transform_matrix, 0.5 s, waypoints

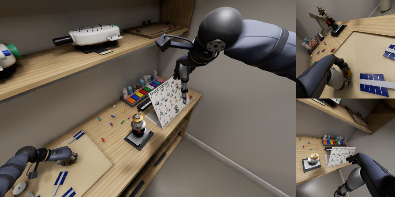R 492 -129 527, 0 0 -100, 100 0 0, 96, tips 15 -12 123, 21 106 124, 4 106 125, -13 107 122, -28 104 102. L 449 446 22, 0 0 -100, -49 87 0, 21, tips 15 -29 125, 24 -66 126, 6 -64 125, -9 -40 61, -21 -40 55. Base. Head -2 41. Camera 135 -3 776, 76 -3 -65, -3 -100 0
right matrix: 0.000 1.000 0.000 0.492 1.000 0.000 0.000 -0.129 0.000 0.000 -1.000 0.527; gripper: 0.096; thumb: 0.015 -0.012 0.123; index: 0.021 0.106 0.124; middle: 0.004 0.106 0.125; ring: -0.013 0.107 0.122; little: -0.028 0.104 0.102
left matrix: -0.872 -0.489 0.003 0.449 -0.489 0.872 0.000 0.446 -0.003 -0.002 -1.000 0.022; gripper: 0.021; thumb: 0.015 -0.029 0.125; index: 0.024 -0.066 0.126; middle: 0.006 -0.064 0.125; ring: -0.009 -0.040 0.061; little: -0.021 -0.040 0.055
base: 0.000 0.000 0.000
head: -0.034 0.710

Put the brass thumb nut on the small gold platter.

left matrix: -0.872 -0.489 0.003 0.467 -0.489 0.872 0.000 0.412 -0.003 -0.002 -1.000 0.077; gripper: 0.007; thumb: 0.016 -0.044 0.121; index: 0.023 -0.058 0.124; middle: 0.006 -0.057 0.123; ring: -0.009 -0.041 0.057; little: -0.021 -0.041 0.052
